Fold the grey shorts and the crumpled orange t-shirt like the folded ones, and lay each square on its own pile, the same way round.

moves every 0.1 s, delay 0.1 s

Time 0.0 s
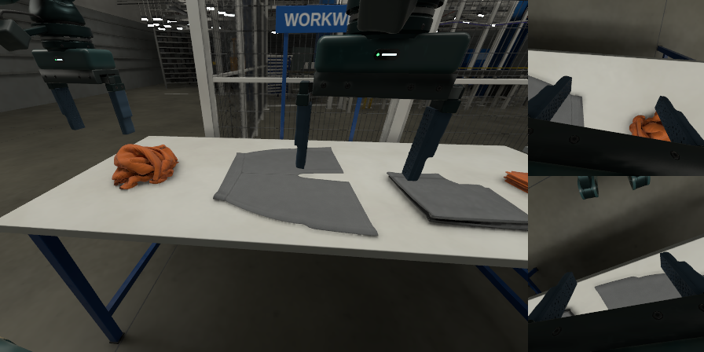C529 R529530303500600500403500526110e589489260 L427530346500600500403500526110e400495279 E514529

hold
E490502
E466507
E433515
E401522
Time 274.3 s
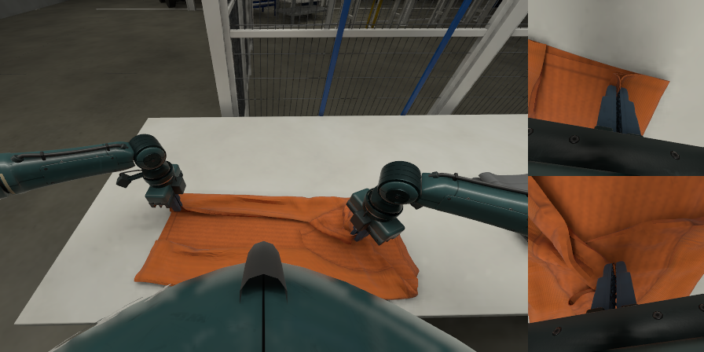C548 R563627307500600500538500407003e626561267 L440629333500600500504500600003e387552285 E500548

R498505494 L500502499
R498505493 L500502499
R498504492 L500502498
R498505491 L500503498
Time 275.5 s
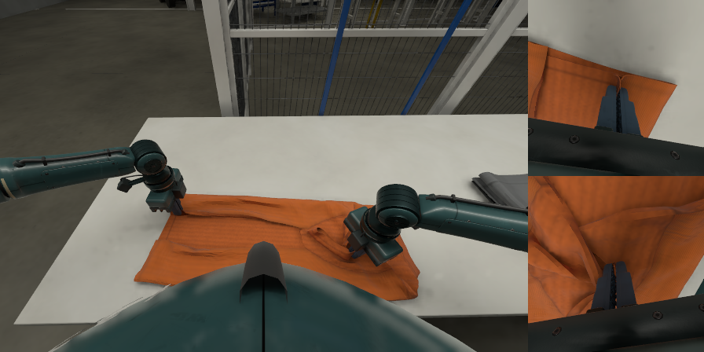C548 R561632298500600500538500407003e627562265 L440632332500600500504500600003e387553284 E500548

hold
hold
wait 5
R500500500500500500510 L500500500500500500510
R500500499500500500505 L500500500500500500506
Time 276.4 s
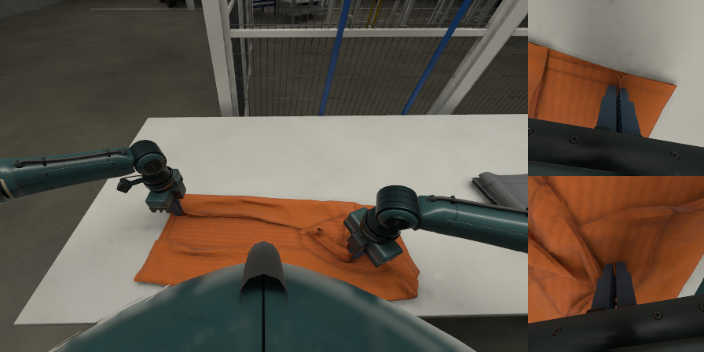C548 R561632297500600500538500407003e627562265 L439632332500600500503500600003e387553284 E500548

R500500499500500500504 L500500499500500500506
R501500498 L501500498
R501500497500500500509 L500500497500500500510
R501500497 L500500496
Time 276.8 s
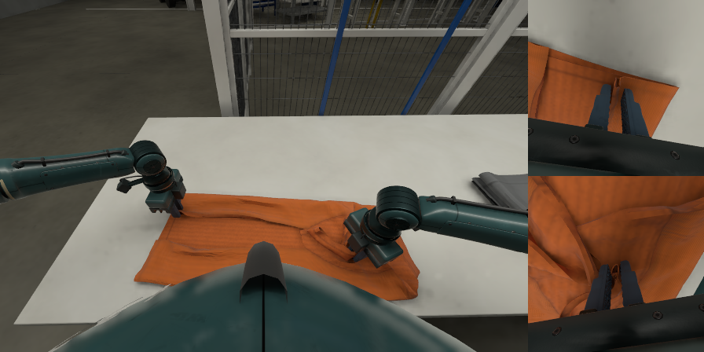C548 R561632297500600500538500407014e627562265 L440632331500600500503500600015e387553284 E500548

R502500496500500500507 L500500495500500500507
R502499495 L500500493
R502499493 L500500491
R502498490 L500500486
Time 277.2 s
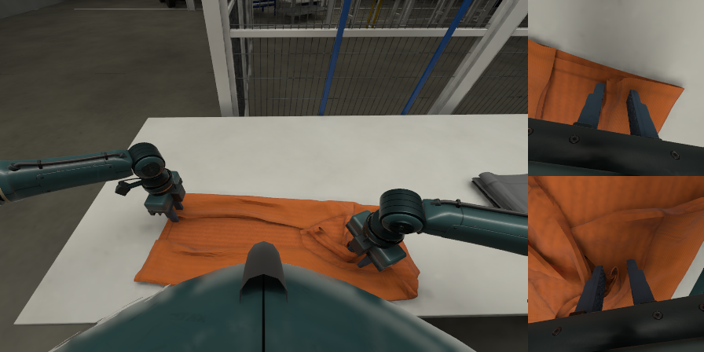C548 R561632295500600500538500407029e628561264 L440632329500600500504500600031e386553283 E500548

R503497488500501500504 L500499481500500500504e492495491
R504495491500502500500 L500497481
R505493495500503500500 L500493486
R507486499500505500500 L499487490
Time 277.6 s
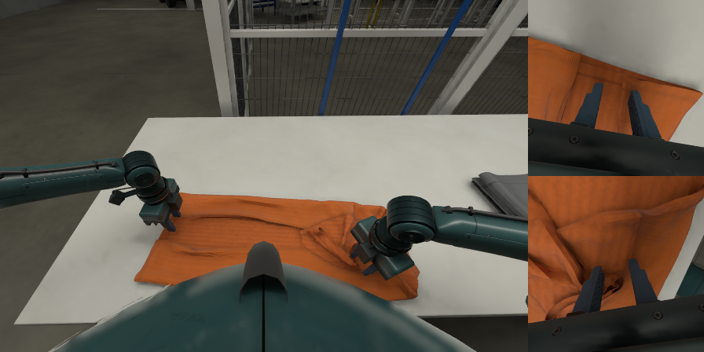C548 R562631291500600500537500407033e630560261 L440632323500600500503500600035e383552280 E500548

R508480501500506500503 L498481494
R510478502500507500500 L497479495
R511479502499507500500 L498479496
R512482503499506500500 L498480497
